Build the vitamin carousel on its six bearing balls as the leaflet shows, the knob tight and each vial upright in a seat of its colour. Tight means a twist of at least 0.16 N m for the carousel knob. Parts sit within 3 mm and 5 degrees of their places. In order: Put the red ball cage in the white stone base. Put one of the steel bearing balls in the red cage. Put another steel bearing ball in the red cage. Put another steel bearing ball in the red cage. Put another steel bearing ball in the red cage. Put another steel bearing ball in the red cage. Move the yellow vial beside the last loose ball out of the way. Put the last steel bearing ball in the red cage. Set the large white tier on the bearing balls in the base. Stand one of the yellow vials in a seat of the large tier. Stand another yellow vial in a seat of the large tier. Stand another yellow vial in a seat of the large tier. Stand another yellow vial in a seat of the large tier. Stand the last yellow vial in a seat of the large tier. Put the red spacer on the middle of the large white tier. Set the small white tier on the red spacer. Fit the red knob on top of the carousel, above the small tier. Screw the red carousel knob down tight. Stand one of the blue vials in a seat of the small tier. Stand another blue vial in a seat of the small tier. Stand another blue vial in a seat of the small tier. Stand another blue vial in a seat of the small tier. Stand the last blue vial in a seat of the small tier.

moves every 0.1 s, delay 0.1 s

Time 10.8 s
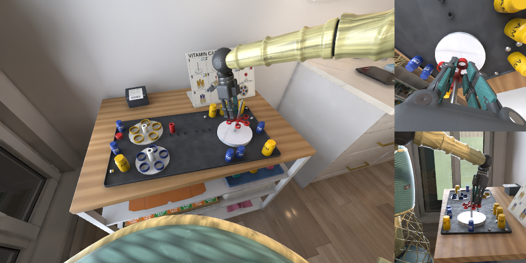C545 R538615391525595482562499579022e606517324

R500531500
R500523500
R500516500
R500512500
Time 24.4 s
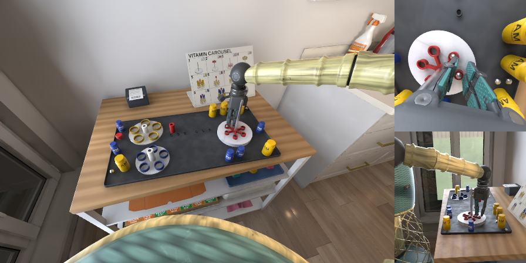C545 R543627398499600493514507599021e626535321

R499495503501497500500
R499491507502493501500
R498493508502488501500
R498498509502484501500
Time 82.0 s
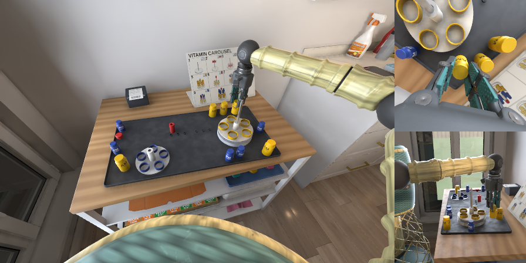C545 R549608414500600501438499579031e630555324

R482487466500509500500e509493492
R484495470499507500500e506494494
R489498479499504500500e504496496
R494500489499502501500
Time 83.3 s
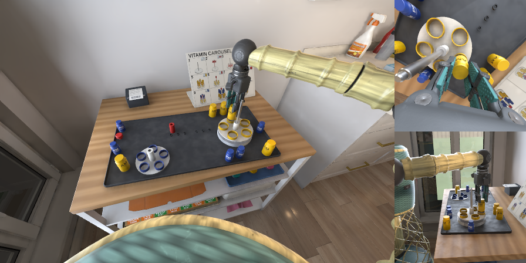C545 R542608400500600500447500585031e634553321

R500508500
R499508500
R499505500
hold
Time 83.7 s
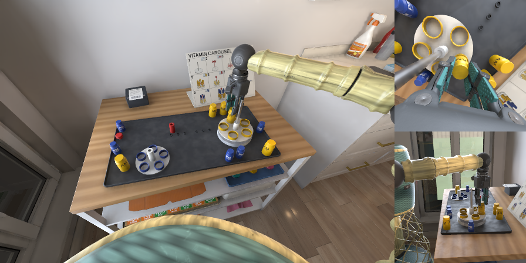C545 R542611400500600500447500585031e634554321

hold
R500499500500500500510
hold
hold
hold
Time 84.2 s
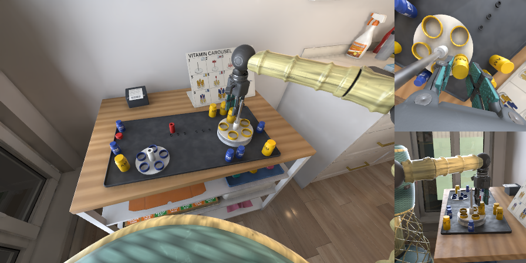C545 R543611400500600500447500585041e634555321

hold
hold
R497489502500501500500
R493480507500502500500
R483479516500507500500
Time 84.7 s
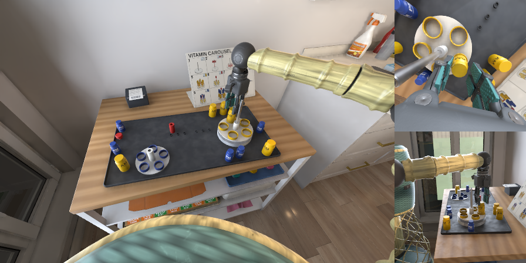C545 R541606401500600500448500586041e632552322

R474487525500512500505
R470498529500512499500
R470507529501510499500e465505522
R474515526502511500500
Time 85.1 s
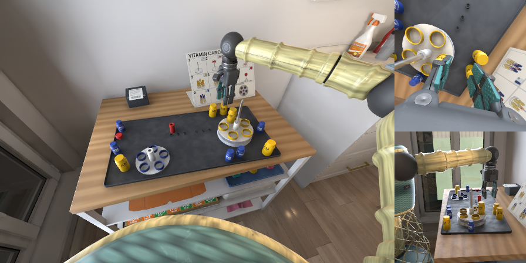C545 R531604411501600499462501592046e621550329

R478522522501513500500
R483521517501511500500
R487516512501507500500
R494508506501504500500
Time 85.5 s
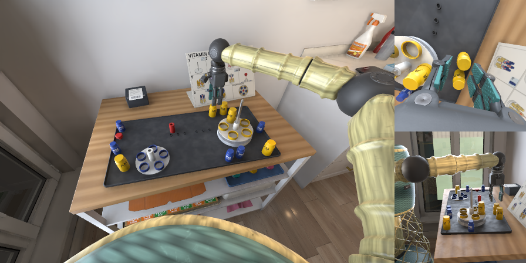C545 R522612420500600500477501597046e609554336

hold
hold
hold
hold
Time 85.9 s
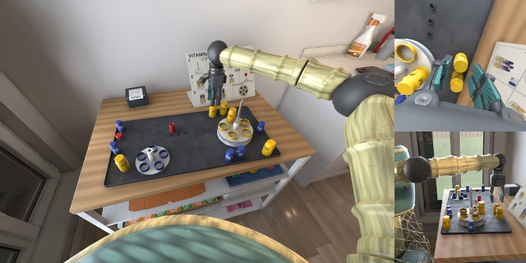C545 R521613421500600500480500598046e607555337

R500508500501499501500
R500516500
R500518500501500501500
R500514501
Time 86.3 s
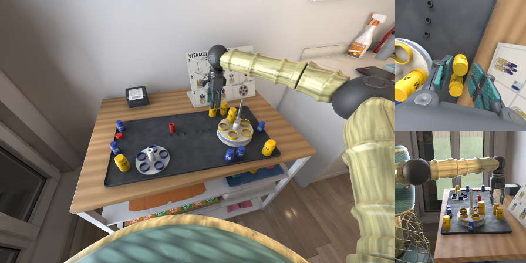C545 R521618421499600501479499598046e608557337

R500507500
R500502500
hold
R500500500500500500476
hold
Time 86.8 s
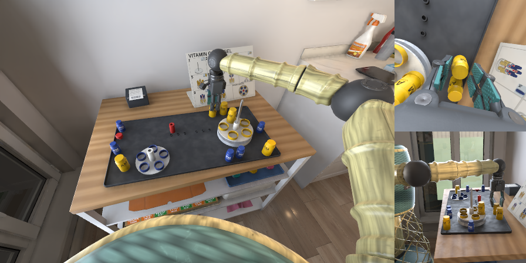C545 R521621422499600502479498598046e608559337

hold
hold
hold
hold
R501488495500501500500
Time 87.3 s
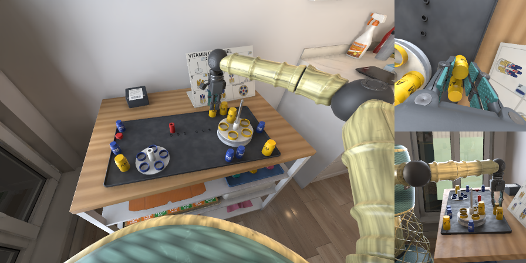C545 R521621422499600502479498598031e608559337

R503477488500503500500
R506470477500507500500
R508470467499511500500
R510476461499512500500e526485483
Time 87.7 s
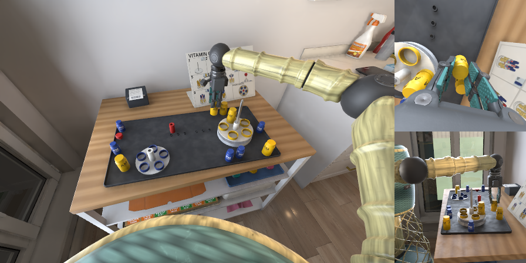C545 R522613416499600502485498599031e613554334

R511483457499512500500e528490482
R511490455498512500500e528492481
R511494457498512500500e526493481
R509498464498510500500
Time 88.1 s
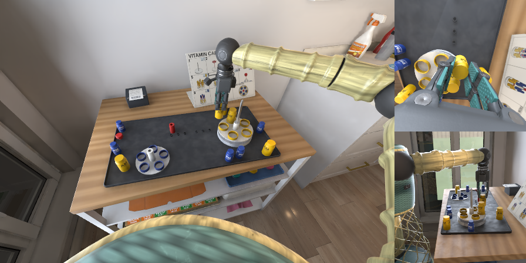C545 R527605398499600502503498600031e625548326

R506500475498507500500
R503500488
R500500496
hold
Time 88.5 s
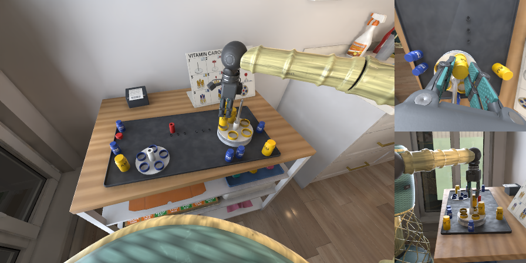C545 R530604386500600501514499599031e632547321

hold
hold
R502505500501500500500
R504510500502500501500
R503510500
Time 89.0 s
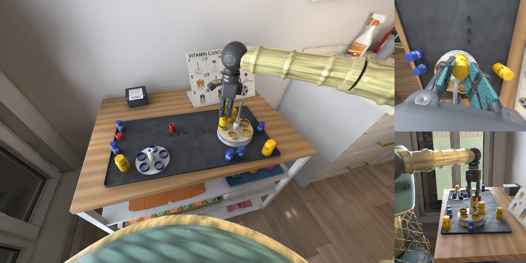C545 R531605386500600501514499599031e632547321

R501509500
R499509500
R499508500
R500505499
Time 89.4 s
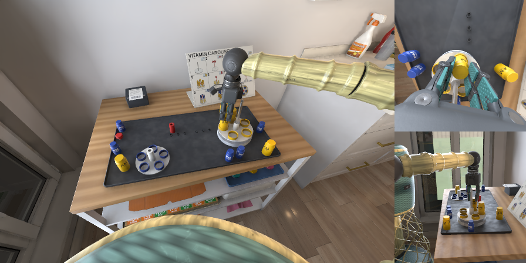C545 R532610387499600502514498599031e634549320

hold
hold
hold
R499499500500500500510
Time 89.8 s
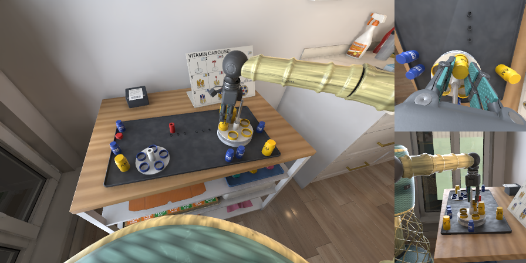C545 R532611386499600502514498599031e634550320

hold
R500500500
hold
R500500500
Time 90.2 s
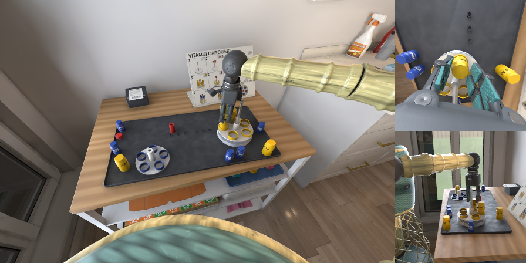C545 R532611386499600502514498599041e634550320

hold
hold
hold
R501489507
R502478516
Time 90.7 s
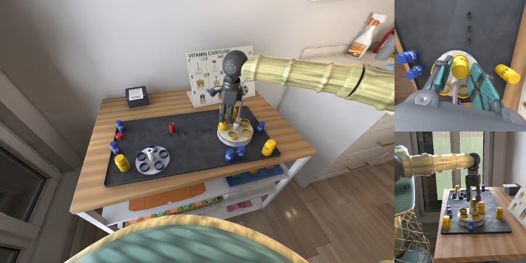C545 R532609388499600502514498599041e633549320

R503479530500501500500e488496508
R505487544500502500505
R506497550
R506505550500501499500
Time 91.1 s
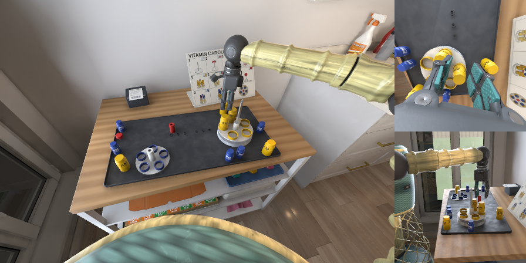C545 R533603402498600501516499599046e628548324

R505516546500501499500
R505523543500502499500
R505523535
R503517523
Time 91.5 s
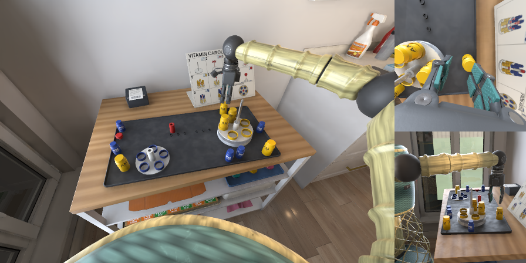C545 R536610422499600499518501598046e617552331

R501508511
hold
hold
R500500500
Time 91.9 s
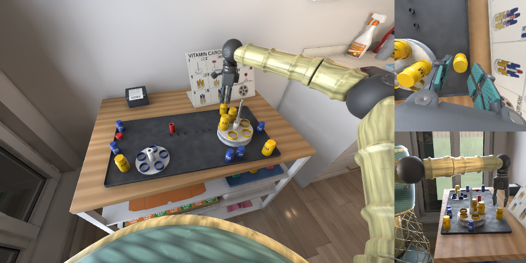C545 R536613426500600500518500598046e614554334

hold
hold
R500508500501501500500
R500516500
R500518500
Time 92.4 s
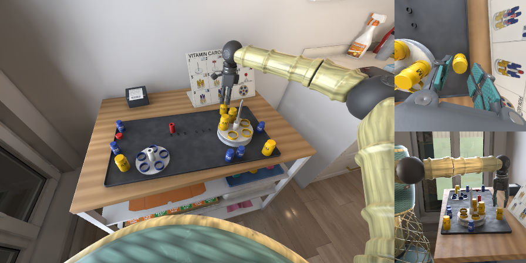C545 R536616427500600501519499598046e614555334

R500515500e501510501
R499508500e500507501
Re500504501
hold
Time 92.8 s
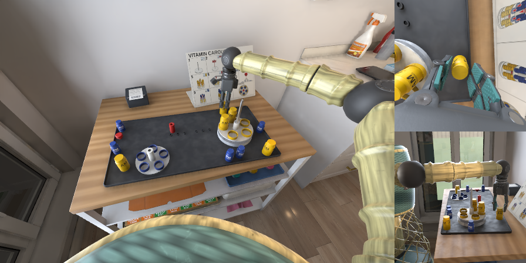C545 R536621427500600501519499598046e614558334

R500500499500500500476
hold
hold
R500500500
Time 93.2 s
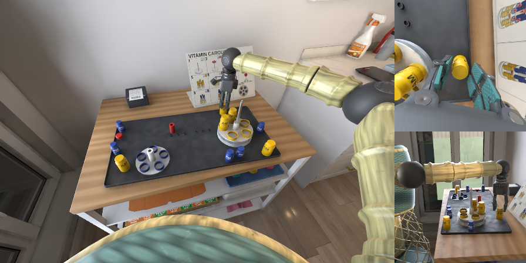C545 R536621427499600501519499598046e615559334

hold
hold
hold
hold
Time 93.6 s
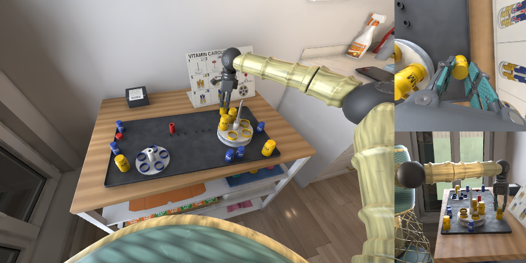C545 R536621427500600501519499598031e615559334

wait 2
R504489497
R510478492
R519472485500499500500
R527473480
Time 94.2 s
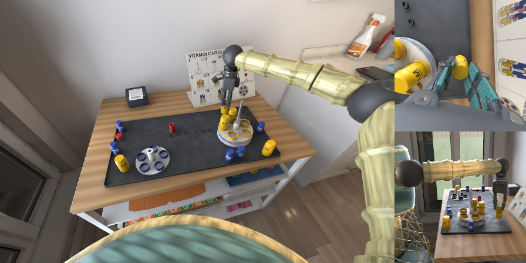C545 R539617425500600502519499598031e617557332

R532477477499499500500
R533480475499499500500
R532486472499499500500
R530493469499499500500
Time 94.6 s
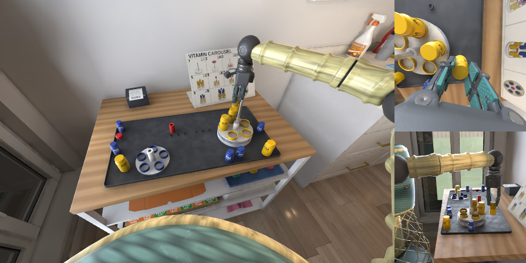C545 R553606414500600502517498599031e634550320

R519498464499498500500e529500475
R506499461e523501479
R497500467e515501486
R495500476498499500500
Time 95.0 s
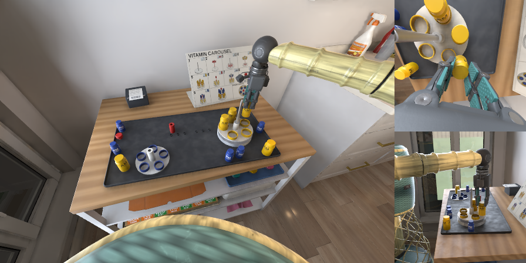C545 R560604400500600502515498599031e643550312

R497501488
R499500496
R499500500500500500500
hold
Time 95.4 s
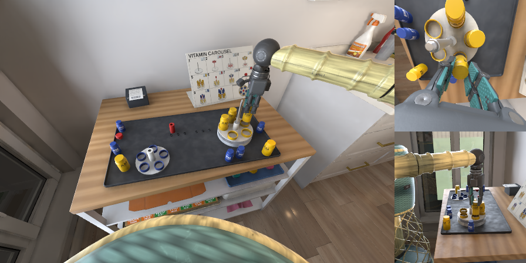C545 R559604394500600501514500599031e646550310

hold
hold
R498505499
R496510498501500500500
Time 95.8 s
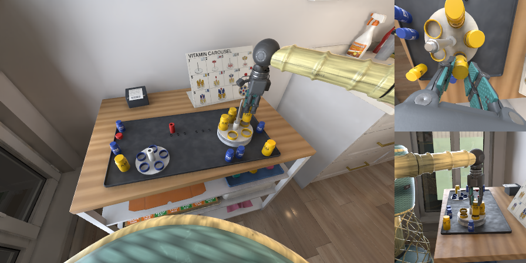C545 R559605394500600501514499599031e646550310

R496511498
R499509499
R500508500
R499508500
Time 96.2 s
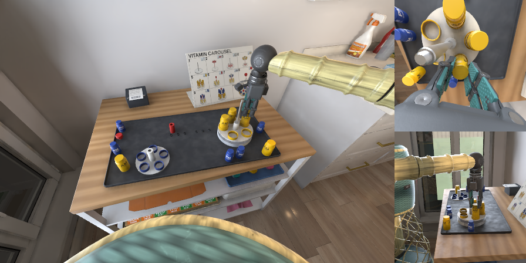C545 R558609393500600502514498599031e646551310

hold
R500500500
R500499500
hold
